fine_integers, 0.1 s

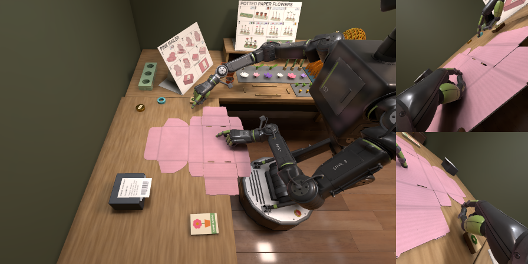R 596 -262 800, 34 21 -92, 66 64 39, 0, tips 33 78 95, 29 110 122, 5 40 64, -9 38 59, -22 37 54. L 445 -12 765, 39 -6 -92, -91 16 -39, 0, tips 33 -79 94, 29 -112 121, 6 -40 64, -10 -38 59, -22 -37 55. Base. Camera 619 548 1533, -2 -63 -77, -100 0 2
59641,-26173,80021,11497,26271,4932,0,3321,7782,9484,2901,11009,12152,503,3981,6444,-946,3792,5852,-2183,3727,5444,44468,-1247,76474,-18331,21753,-4436,0,3297,-7858,9373,2863,-11171,12074,557,-4044,6381,-984,-3801,5911,-2192,-3724,5458,0,0,0

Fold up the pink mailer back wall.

61293,-26659,80118,9805,26432,5702,0,3320,7776,9481,2906,10921,12145,528,3969,6450,-949,3799,5843,-2165,3730,5434,44813,-1191,75660,-17614,20935,-5627,0,3263,-7866,9472,2903,-10917,12145,554,-4048,6411,-987,-3805,5906,-2159,-3686,5514,5,-5,-2
